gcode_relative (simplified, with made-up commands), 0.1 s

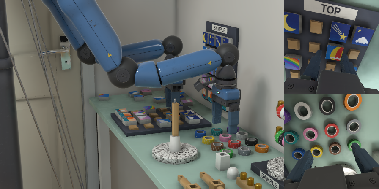R 549 -362 77, 0 0 -100, 0 -100 0, 94. L 492 -67 64, 1 0 -100, -3 -100 0, 46. Base. Camera -149 -1628 568, 31 91 -26, 95 -32 -1

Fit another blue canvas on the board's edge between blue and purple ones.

T2 G91 G1 X3.6 Y20.9 Z1.0 A0.0 B0.4 C1.0 S46.1
